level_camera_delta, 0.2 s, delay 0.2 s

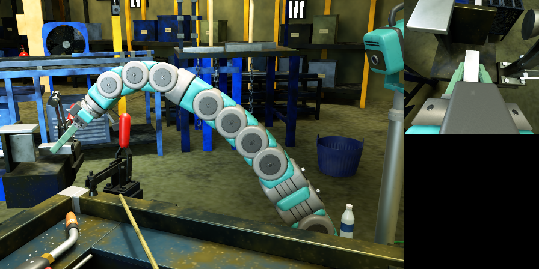R -402 337 1038, -71 70 -6, -9 0 100, 34. Camera 1235, 0 28 96, 100 1 0

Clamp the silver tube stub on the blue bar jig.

R490518499500500501466
